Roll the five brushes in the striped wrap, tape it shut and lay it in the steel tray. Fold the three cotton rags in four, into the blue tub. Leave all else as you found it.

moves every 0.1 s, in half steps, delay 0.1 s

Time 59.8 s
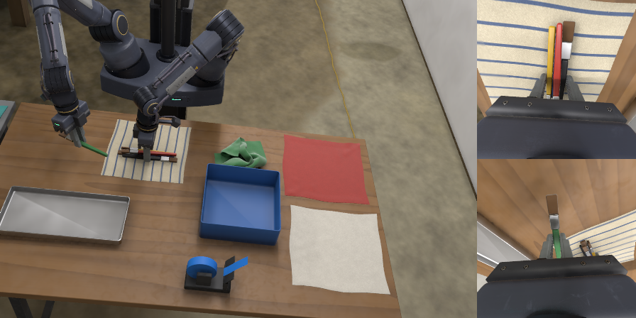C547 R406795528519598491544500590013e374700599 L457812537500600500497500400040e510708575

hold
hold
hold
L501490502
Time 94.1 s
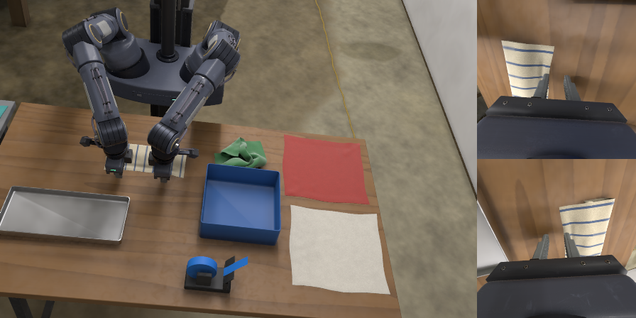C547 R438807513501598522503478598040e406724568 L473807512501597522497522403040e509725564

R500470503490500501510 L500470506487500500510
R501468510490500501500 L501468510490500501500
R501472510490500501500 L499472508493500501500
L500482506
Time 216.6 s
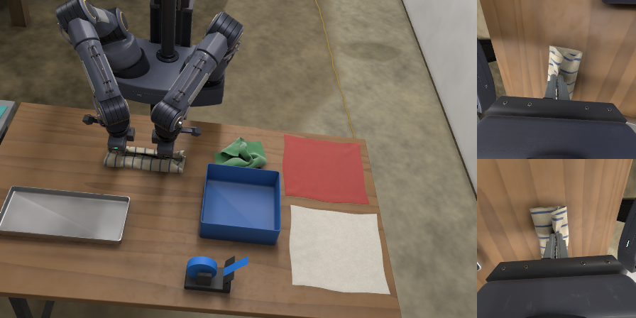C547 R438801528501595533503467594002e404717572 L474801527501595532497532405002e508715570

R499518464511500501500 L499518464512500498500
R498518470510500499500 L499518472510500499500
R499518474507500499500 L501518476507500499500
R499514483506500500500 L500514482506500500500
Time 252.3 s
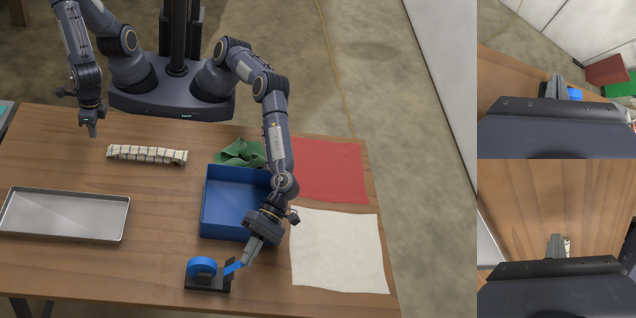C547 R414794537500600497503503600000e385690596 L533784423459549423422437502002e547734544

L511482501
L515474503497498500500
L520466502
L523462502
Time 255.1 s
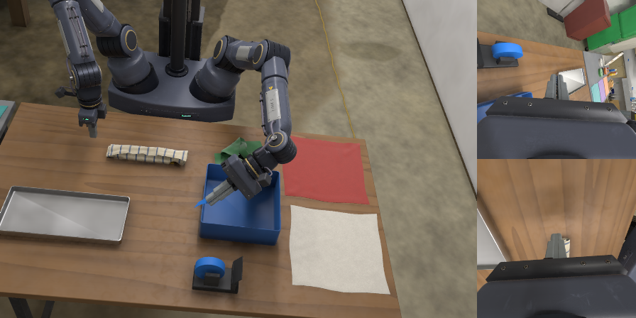C547 R415794537501600496503504600000e385690596 L503760456425556465434431531002e544713554

R511498507 L451504563508524503500
R514496507499500498500 L451504566508524503500
R515496505500500497500 L452506564507524502500
R515496505499500496500 L452506564507524502500
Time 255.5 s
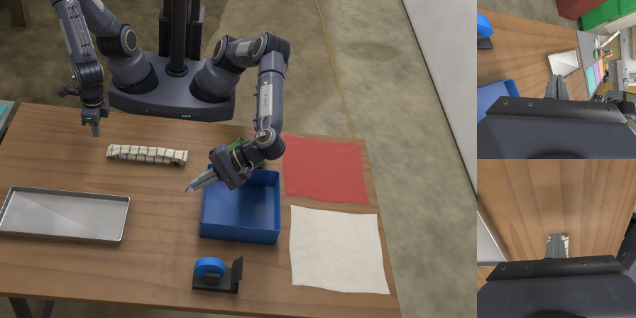C547 R418793538503600496504504600000e386689597 L493761469419556482442428538002e543710556

R516496507 L454508563507524502500
R518496509499500498500 L452510564507524502500
R519498507499500498500 L454510566508524501500
R519498507499500496500 L455510564510524502500
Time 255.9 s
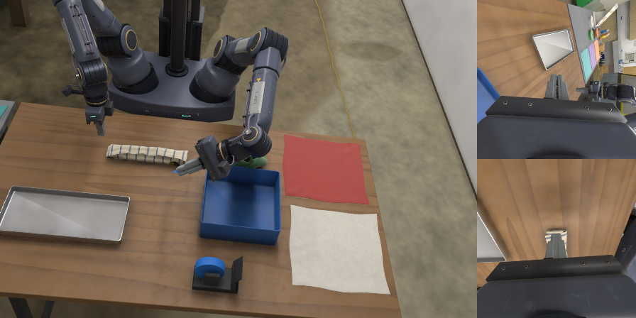C547 R422793539505600495504505600000e386689597 L483764483417555499450425543002e541708558

R519498507 L455510562508524503500
R519498507497498497500 L455514562507522502500
R522500507495498494500 L455518562506520500500
R526500506494500492500 L452522561507520502500
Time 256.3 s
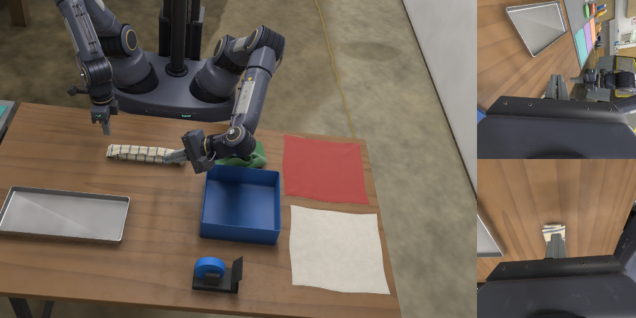C547 R426793540508599493503507600000e387688598 L473767496417554516458422547002e539707558

R531502508494502492500 L451528563505520503500e491506492
R532502507494500492500 L451534563505518503500e491508489
R533502508494500492500 L452536561506518500500e485510489
R533502508494500492500 L456538559506518500500
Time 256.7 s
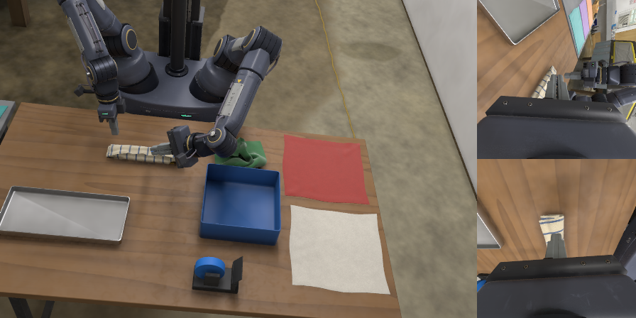C547 R433794542514598488504511599000e387688598 L462774509420552530466419548002e536708556

R533504508494500492500 L460540555506518500500
R532504507492500494500 L469538550505518503500
R529502504492500494500 L478534545505518503500
R527502504495500494500 L486532539504514502500
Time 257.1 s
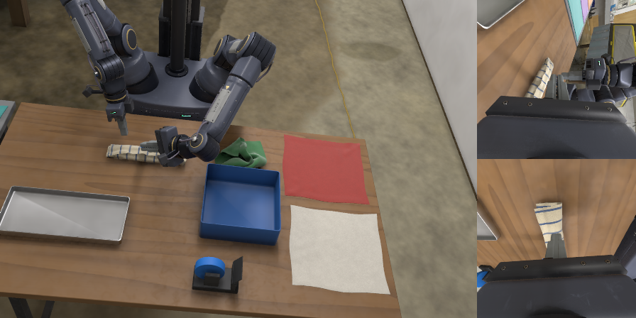C547 R440795543519597483505516599000e388688597 L455783520424549543474417549002e532712552

R522504505 L490532532
R520506504 L496532527
R518506503 L498530523
R515504503 L499524517
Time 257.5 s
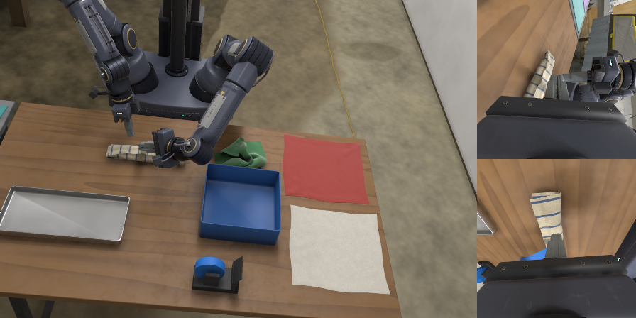C547 R444796543520596482505517598000e390688595 L453790525425548545476416549002e532713551

R513502502 L499518514
R507500502 L499510508
hold
R501498502
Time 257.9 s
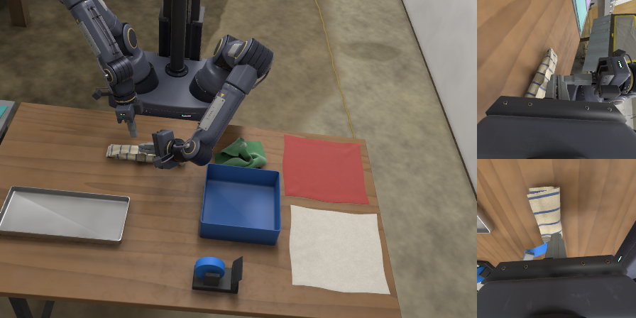C547 R446796543520596482505517598000e391688593 L453793527425548545476416549002e532714550

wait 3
L501494507
R500500500 L501490510
R502500496 L500492513
R505498490 L500498516
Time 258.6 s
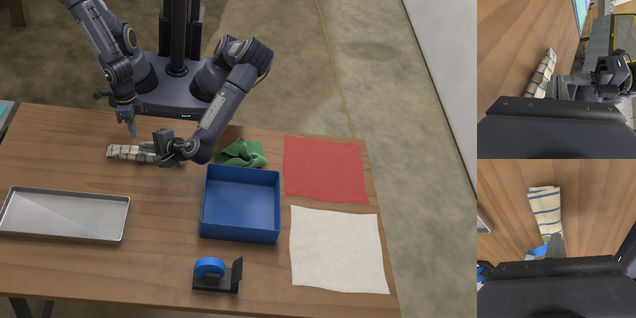C547 R446796543520596482505517598000e391688593 L453791529425548545476416549002e532713551

R508498488 L500500516
R505498488 L500500513
R502500493
hold
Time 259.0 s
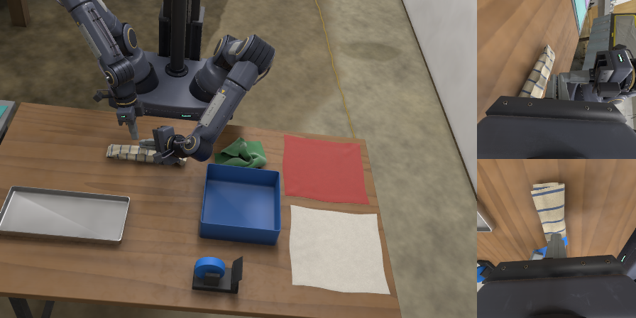C547 R447796540520596482505517598000e391689591 L453792531425548545476416549002e533712552

R501498502
hold
L501500502
R504498505497500500500 L501506502
R508498506 L501514502
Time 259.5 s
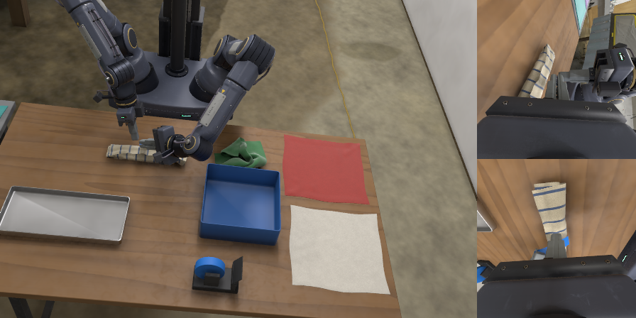C547 R447796540520596482505517598000e391689591 L453792531425548545476416549002e533712552

R511500507496500501500 L500520503
R515500505494500500500 L500522503
R521502503 L502520499
R526506499 L500516494
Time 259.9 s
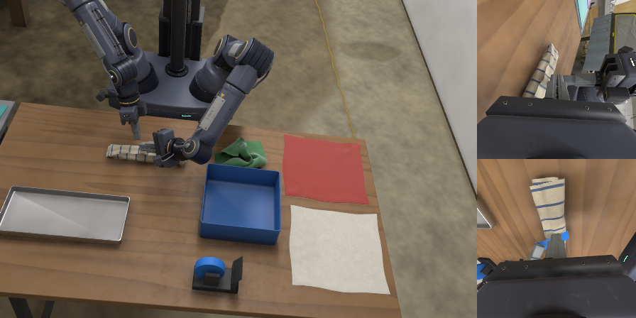C547 R450796541520596479505521598000e393688590 L453796531425548545476416549002e532715550

R526512496 L499510493
R523514499 L500508494
R514516498 L500504497
R505518496 L500502500
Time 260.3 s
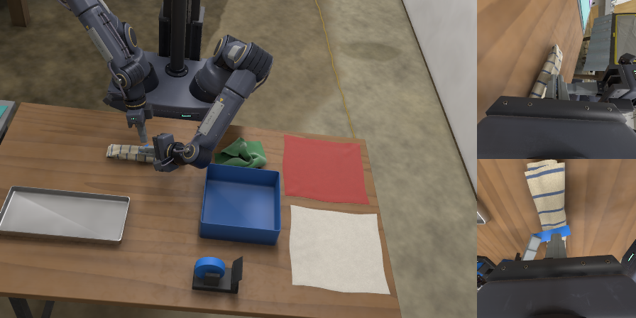C547 R455800540520596479505520598000e397690585 L453799529425548545476416549002e532717548

R502520496 L500502500
R500520497
R499514498
R500510500
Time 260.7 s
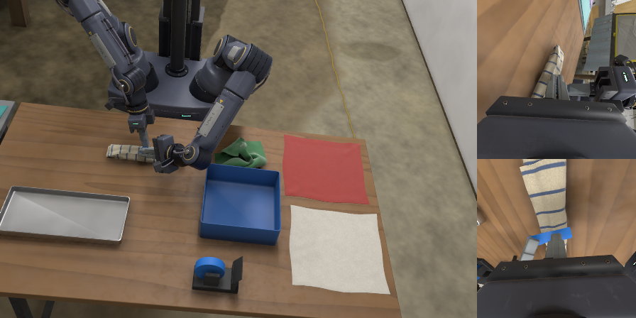C547 R455804539520596479505520598000e399691582 L453799529425548545476416549002e531717548

R500508500
hold
R501502502
hold
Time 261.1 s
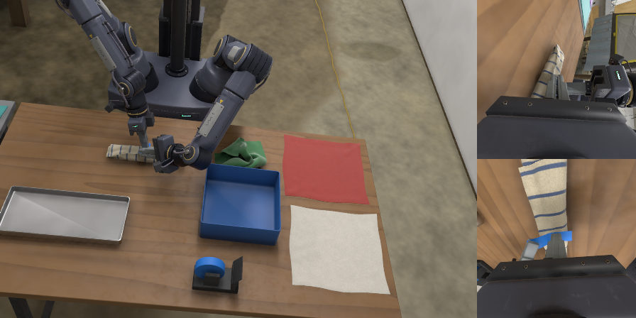C547 R455805539520596479505521598000e399691581 L453799529425548545476416549002e531717548

R500500503
hold
hold
hold
L500498500
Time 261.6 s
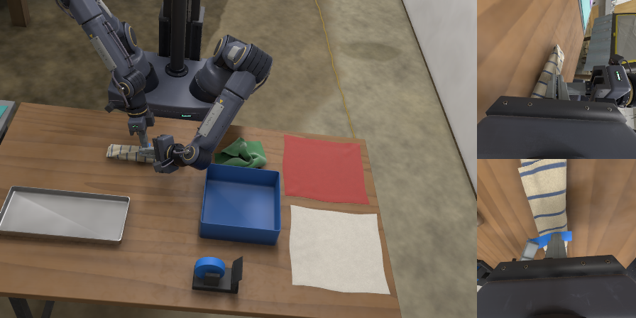C547 R455805539520596479505521598000e399691581 L453800529425548545476416549002e531717548

hold
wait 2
L501498502500500500515
L501498502500500500506
L500498500500500500508
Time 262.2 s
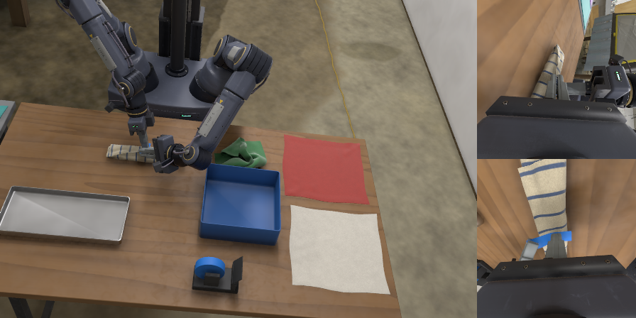C547 R455805539520596479505521598000e399691581 L453800529425548545475416549002e531717548

hold
hold
L501498502
hold
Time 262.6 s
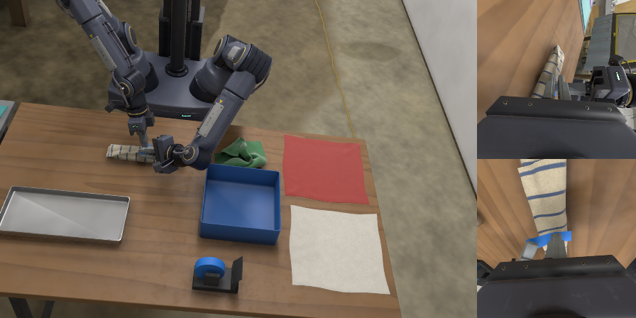C547 R455805539520596479505521598000e399691581 L453799529425548545476416549009e531717548

hold
L501498502500500500505
hold
hold
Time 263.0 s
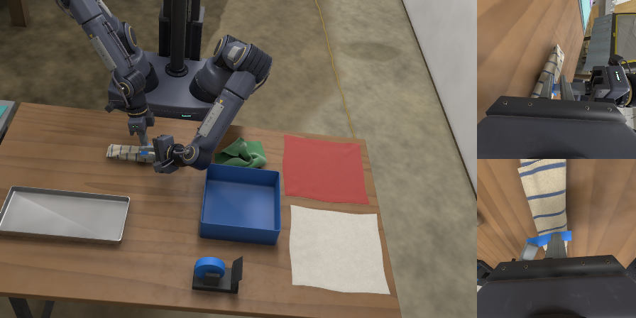C547 R455805539520596479505521598000e399691581 L453799529425548545476416549014e531717548

hold
L502498499
L506496495
L514494488500500500503
L520492480500500500503e497498500
L530482474500500500503e495494504
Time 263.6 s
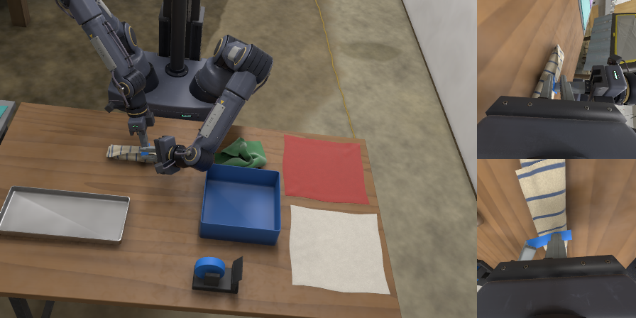C547 R455805539520596479505521598000e399691581 L456798526425548545475416549014e531717548

L539468472500500500503
L548458470500500500503
R500500500 L548454470
L542458472
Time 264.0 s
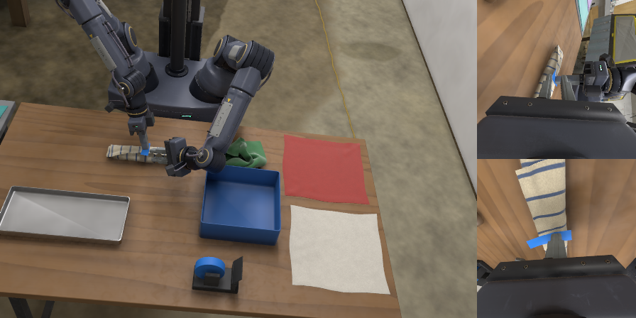C547 R455805539520596479505521598000e399691581 L467789518425548545475416549017e534715550

L533466480
L521476487
hold
hold
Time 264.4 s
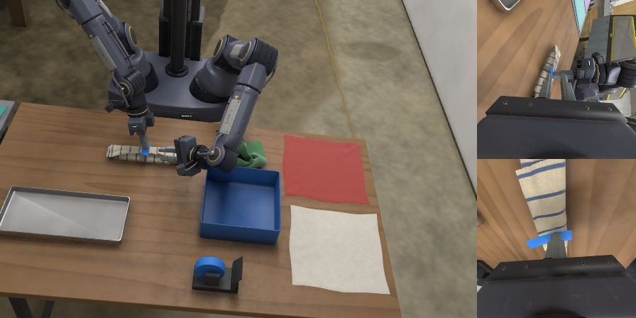C547 R455805539520596479505521598000e399691581 L470785516425548545475416549017e536714551

hold
hold
hold
hold
L500500503
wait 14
R500496503
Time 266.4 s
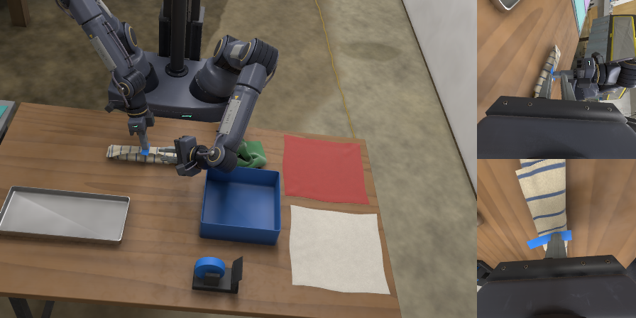C547 R455805539520596479505521598000e399691581 L470786516425548545475416549017e536714551

R500490503
R498486504
R498480504501500502515
R500476500507500505500
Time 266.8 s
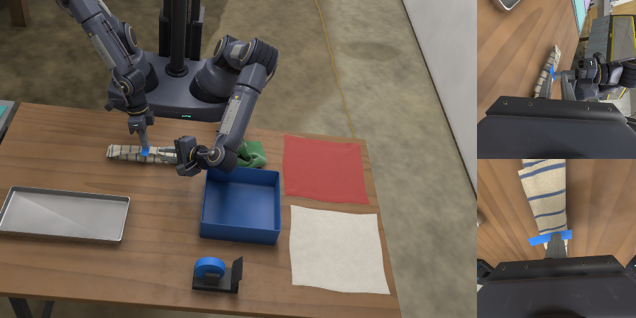C547 R455802539520596479505520598000e398691583 L470786516425548545475416549017e536714551

R500472497511500507530
R500474494512500508500
R502476493513500510532
R502482493512500508500
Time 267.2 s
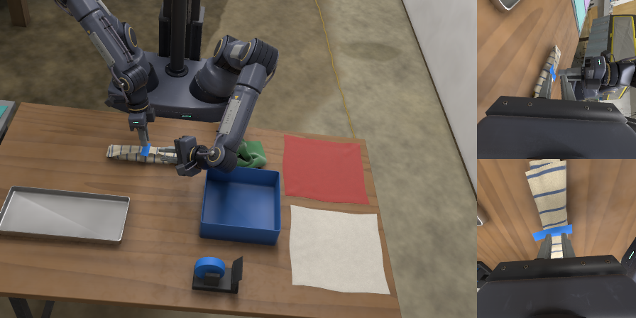C547 R455797538514598488504511599041e397691582 L470786516425548545475416549017e536714551

R503490495510500505516
R502494496510500505500
R502496496510500505513
R500498497508500506500
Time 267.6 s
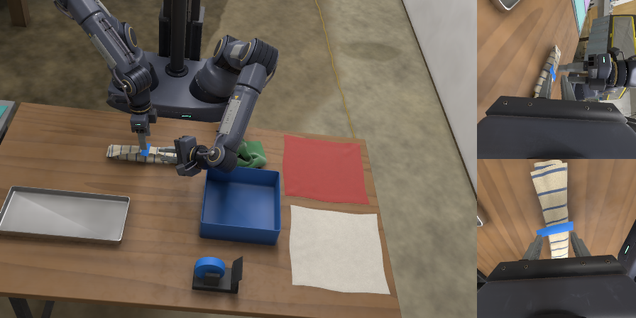C547 R455795537510599495504505600063e398693579 L470786516425548545475416549017e536714551

R500498500508498506500
hold
R500500503501500502500
hold
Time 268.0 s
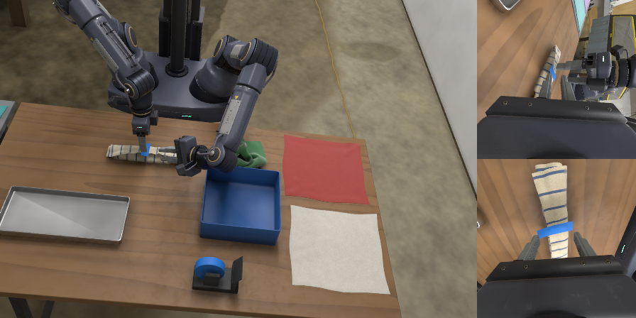C547 R456795536507600500503500600070e400694577 L470786516425548545475416549017e536714551

hold
R498506501501500504500
R498512501501500507500
R498518501499500508500
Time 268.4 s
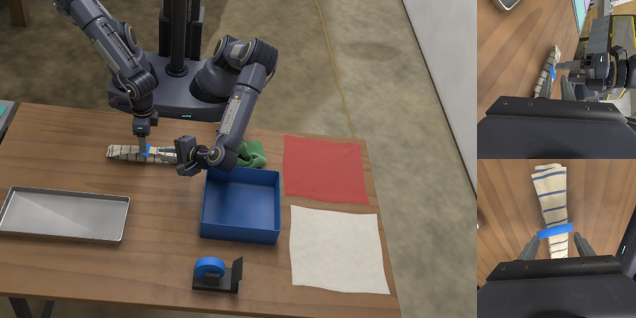C547 R455797536504600500503500600070e401694576 L470786516425548545475416549017e536714551

R497522503499500508500
R498520504
R500518503
R500516503
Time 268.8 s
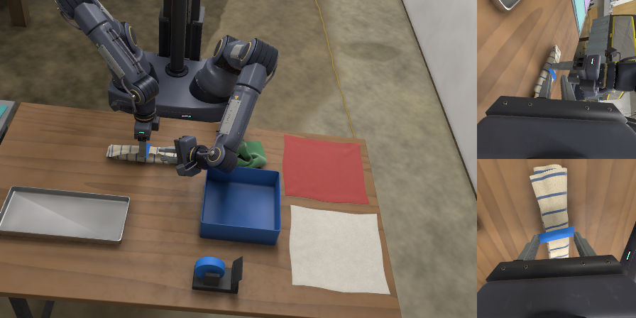C547 R455801536500600500503500600070e404696573 L470786516425548545475416549017e536714551

R501516502
R500514500
R498514501
R498518501
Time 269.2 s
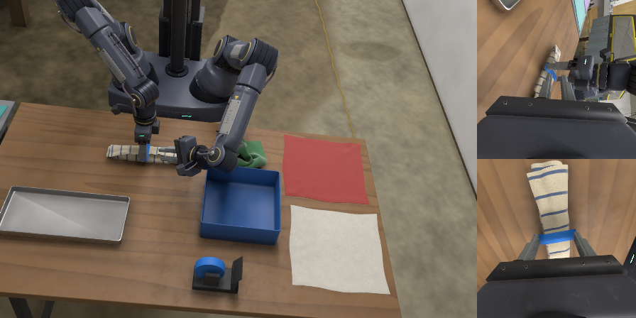C547 R455805536500600500503500600070e404697571 L470786516425548545475416549017e536714551

R500520503
R500520503
R500518503
R501516502
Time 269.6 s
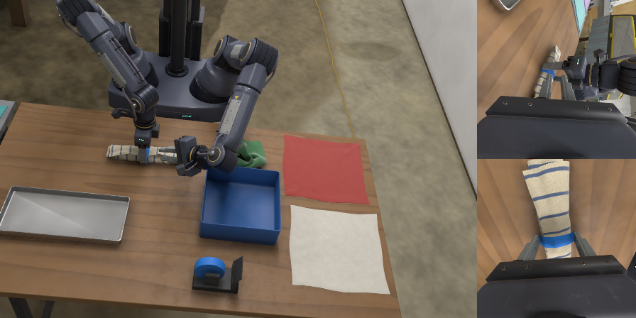C547 R455809537500600500503500600070e406699568 L470786516425548545475416549017e536714551

R500510500
R498504501
hold
hold
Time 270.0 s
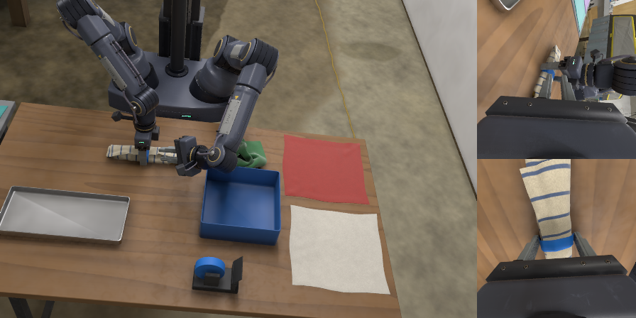C547 R455811537500600500503500600070e406699568 L470786516425548545475416549017e536714551

hold
R500498500500500500497
R500498500500500500509
hold
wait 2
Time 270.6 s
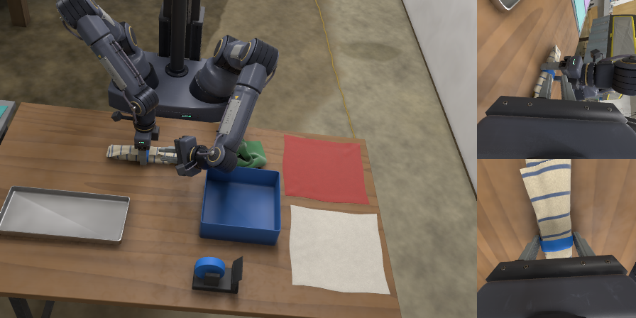C547 R455811536500600500503500600067e406699568 L470786516425548545475416549017e536714551

hold
R500500500500500500497
R500500497
R500498497
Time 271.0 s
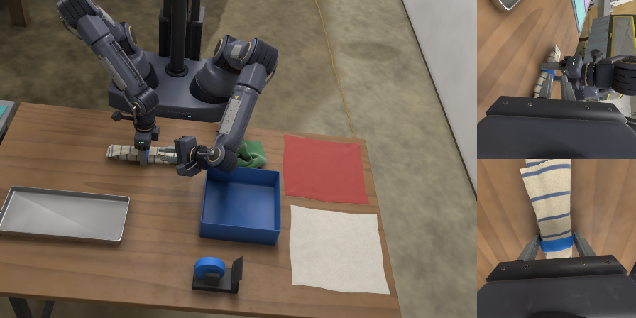C547 R455811536500600500503500600069e406700567 L470786516425548545475416549017e536714551

R500498497500500500509
R499498498498500501497
hold
R500500500500500500500
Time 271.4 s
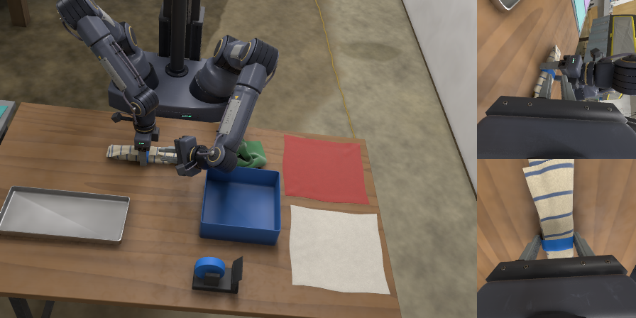C547 R455811535500600500503500600066e406700567 L470786516425548545475416549017e536714551

R500500500500500500496
R501498502500500500497
R501498502500500500497
R500498500
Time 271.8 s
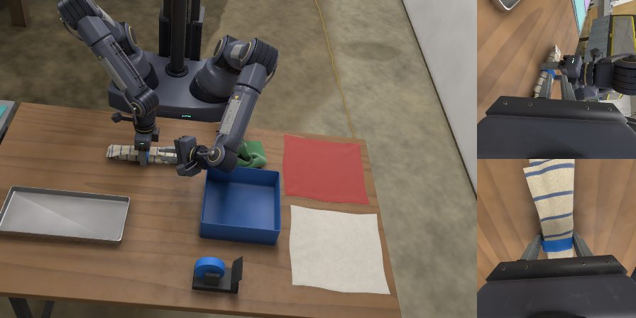C547 R455811535500600500503500600062e406700567 L470786516425548545475416549017e536714551

R498500501500500500497
R498500501500500500497
hold
R498498501500500500497
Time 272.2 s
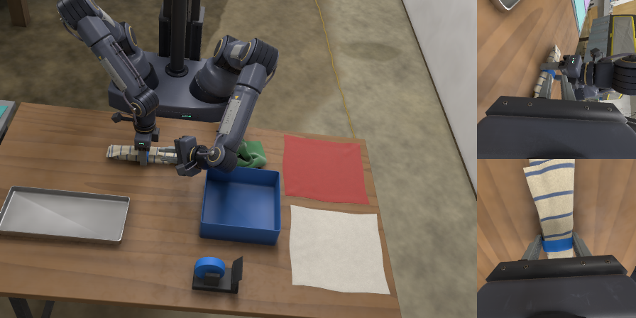C547 R455811535500600500503500600062e406700567 L470786516425548545475416549017e536714551

hold
R501498502
R501498502500500500496
R500498503500500500509
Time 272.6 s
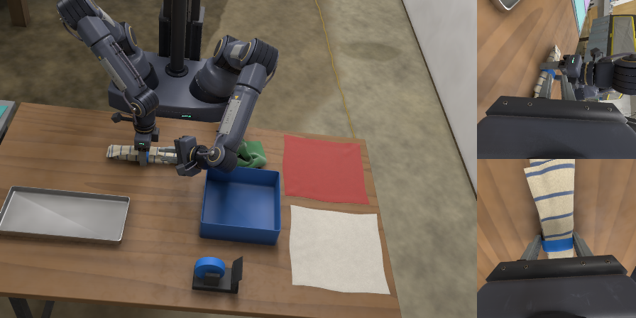C547 R455811535500600500503500600062e406700567 L470786516425548545475416549017e536714551

hold
hold
R500500500500500500497
hold
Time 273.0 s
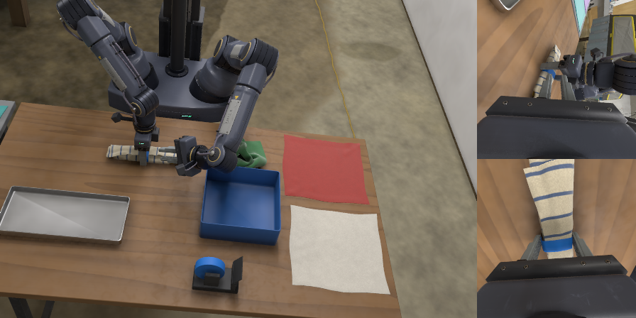C547 R455811535500600500503500600061e406700567 L470786516425548545475416549017e536714551

hold
hold
hold
R500498503499500498497
